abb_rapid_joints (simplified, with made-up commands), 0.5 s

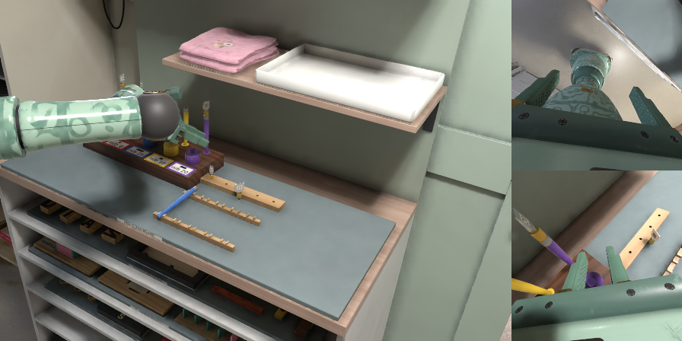R joints 98 69 -109 104 66 -109 -34, 515 -545 988, 34 -76 -55, -91 -41 1, 30. L joints 132 13 -87 100 164 -116 128, 349 -2 1213, 0 0 -100, 0 -100 0, 110. Torso joints 325. Base. Camera -634 -789 1609, 85 7 -52, 11 -99 5
T_ROB_R: MoveAbsJ [98.0,68.8,-109.1,103.9,65.9,-108.8,-33.8], v10, fine, tool0;
T_ROB_R: g_MoveTo 30.5;
T_ROB_L: MoveAbsJ [132.3,13.1,-86.7,100.0,164.0,-115.9,128.0], v10, fine, tool0;
T_ROB_L: g_MoveTo 110.0;
Set_torso [324.5];
Set_base [0.0,0.0,0.0];

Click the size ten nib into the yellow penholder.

T_ROB_R: MoveAbsJ [99.4,67.7,-109.5,94.3,81.1,-110.3,-29.6], v100, fine, tool0;
T_ROB_L: MoveAbsJ [132.4,13.1,-86.6,99.9,164.2,-116.0,128.0], v10, fine, tool0;
Set_torso [323.6];
Set_base [-0.1,-0.1,0.0];
